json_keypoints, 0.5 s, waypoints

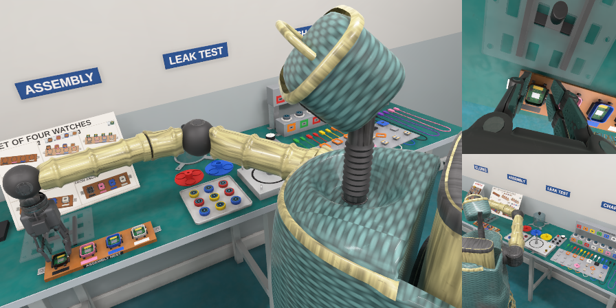R 778 278 824, 0 -1 -100, -49 -87 1, 40. Base. Camera -88 483 1459, 57 -67 -49, -79 -60 -11
{"arm": {"points": [778.0, 278.4, 944.3, 792.4, 303.9, 824.2, 763.3, 251.5, 824.5]}, "base": [0.0, 0.0, 0.000]}

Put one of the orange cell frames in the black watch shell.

{"arm": {"points": [775.0, 257.9, 959.3, 789.7, 282.7, 839.1, 760.0, 230.6, 839.6]}}
